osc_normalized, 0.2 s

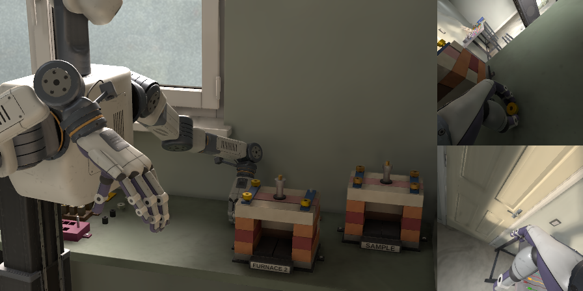R 420 -381 491, 0 0 -100, 100 0 0, 96, tips 15 -12 123, 21 106 124, 4 106 125, -13 107 122, -28 104 102. L 168 668 17, 0 0 -100, -16 99 0, 26, tips 15 -26 124, 23 -67 126, 6 -68 126, -10 -40 66, -21 -39 60. Base. Camera 929 -1181 896, -39 87 -30, 91 41 0

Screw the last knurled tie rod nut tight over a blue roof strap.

[0.000, 0.000, 0.000, 0.000, 0.000, 0.000, -1.00, 0.000, 0.000, 0.000, 0.000, 0.000, 0.000, 0.000, 0.000, 0.000, 0.000, 0.000, 0.000, 0.000, 0.000, 0.000, 0.000, 0.000, 0.000, 0.000, 0.000, 0.000, 0.83, 0.000, -0.012, 0.000, 0.000, 0.020, 0.000, 0.000, 0.015, 0.000, 0.000, 0.000, 0.000, 0.000, 0.000, 0.000, 0.000, 0.000, 0.000]
